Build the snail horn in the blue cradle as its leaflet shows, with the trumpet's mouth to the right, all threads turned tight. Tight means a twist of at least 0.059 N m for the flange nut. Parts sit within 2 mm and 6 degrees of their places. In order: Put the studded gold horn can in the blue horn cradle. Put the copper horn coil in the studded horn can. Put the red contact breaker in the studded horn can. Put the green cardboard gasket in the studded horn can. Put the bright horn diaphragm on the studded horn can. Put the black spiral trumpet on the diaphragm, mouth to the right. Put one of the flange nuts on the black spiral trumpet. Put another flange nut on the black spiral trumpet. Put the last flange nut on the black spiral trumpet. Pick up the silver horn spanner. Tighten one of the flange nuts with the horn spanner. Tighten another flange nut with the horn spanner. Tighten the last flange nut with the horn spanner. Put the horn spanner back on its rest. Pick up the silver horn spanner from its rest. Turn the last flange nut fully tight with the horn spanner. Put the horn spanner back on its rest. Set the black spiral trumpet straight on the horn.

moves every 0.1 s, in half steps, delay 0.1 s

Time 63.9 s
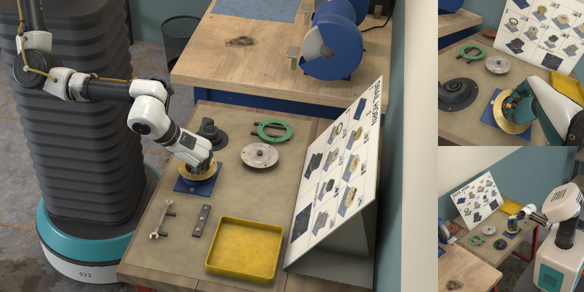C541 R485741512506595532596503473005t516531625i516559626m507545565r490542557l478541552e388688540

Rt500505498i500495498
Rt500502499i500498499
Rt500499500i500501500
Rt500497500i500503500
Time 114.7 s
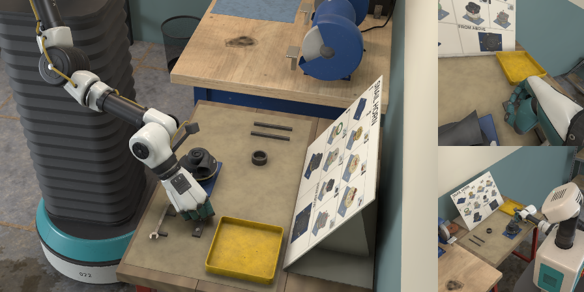C541 R490750479530593519553500415000t518536606i519554607m506544572r490540564l479539558e403688544

R499494502t500502500m500500497r500500497l500500498
R499488502m500500497l500501498
R499482504r500501498
R499476504
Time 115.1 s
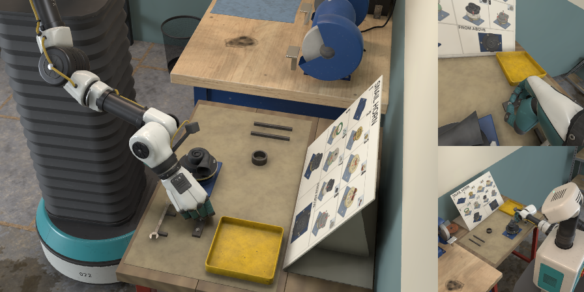C541 R490749479530593519553500415000t517535606i519554607m506544569r490540561l479540555e403688544

R499474504
R499474502
R499478502
R499484502
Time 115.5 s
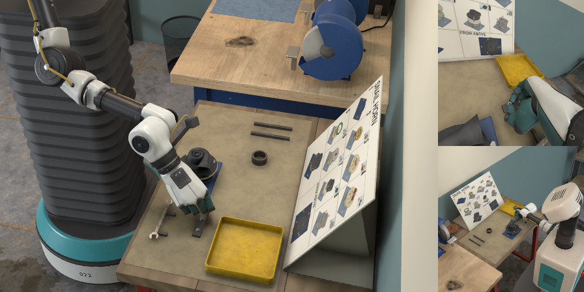C541 R490745479530593519553500415000t517535606i519554607m506544568r490541560l479540555e401688543

hold
hold
hold
R488478525500494500500
R477458551500488500500
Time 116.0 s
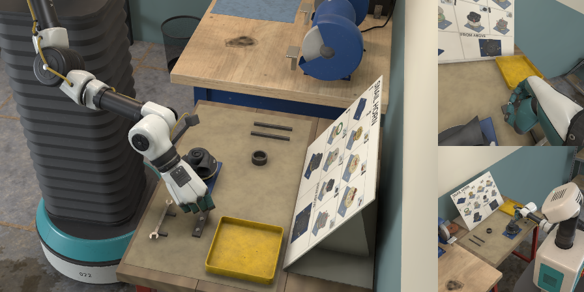C541 R490745479530593519553500415000t517535606i519554607m506544568r490541560l479540555e400687542

R468444569498482499500
R466448573501482498500
R467476575501480498500t501503498
R471504572502482501500
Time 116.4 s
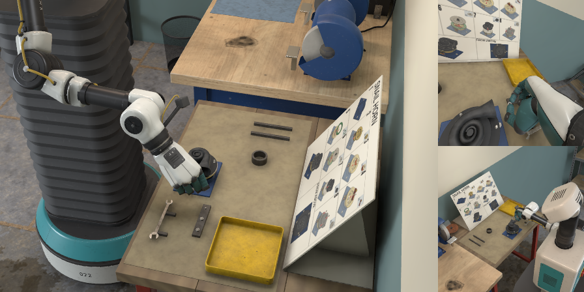C541 R485737489529594521560499420000t517535606i519554607m506544568r490541560l479540555e386688540

R480514550502486501500t501504498i501497499m500500499l500500499
Rm500500498r499501499l500501499
Rt500502499i500498500
R501498503m501500500
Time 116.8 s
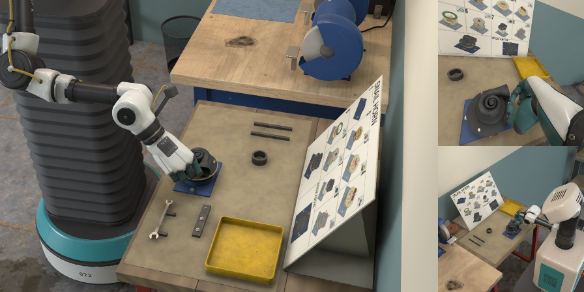C541 R481738499527593524567500426000t518536606i519554608m506544567r490541560l479540554e378689540

Ri500498499m500500501l500499501
R501498503t500503499i500497499r500500501
R501500503
R501502503
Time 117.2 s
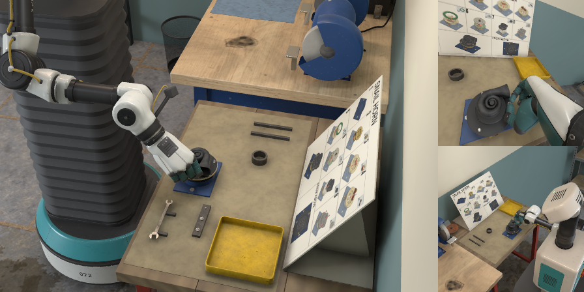C541 R481738499527593524567500426000t518536606i519554609m506544567r490542560l478540554e378689540

R501504503
R502504501
R500504500
R499504502
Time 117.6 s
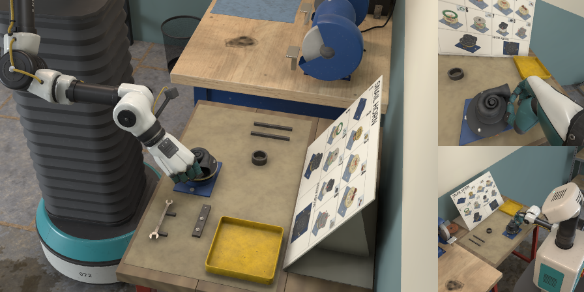C541 R481739499527593524567500426000t518536606i519554609m506544567r490542560l478540555e379689540

R499504502
hold
R500502504m500500501
Ri500498499
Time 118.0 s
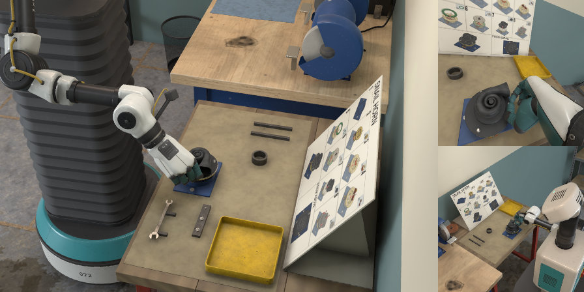C541 R481740499527593524567500426000t518538605i519553608m506544567r490542560l478540554e379690541

Rt500501500i500497499
Rm500500499r500500499l501501499
hold
Ri500499500m500500499l500499500
Rt500499500i500501500m500500501r500500501l500499501
Rt500496501i500504500
Rt500494501i499505500
hold
Rt500496502
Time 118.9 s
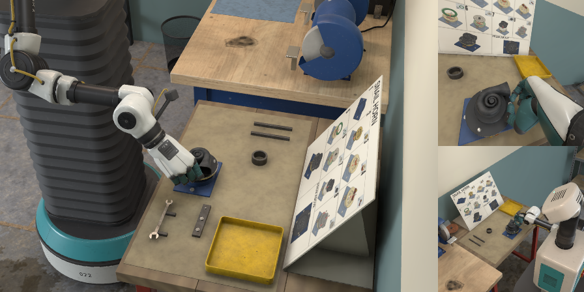C541 R481740499527593524567500426001t517535605i518557608m506544568r490542560l478540555e379690541

Rt500500501i500503500m500500502r500500502l500500502
R500494500r500498503l501499502
R499488502m500500502r500498503l501499503
R499480502m500500502r500499503
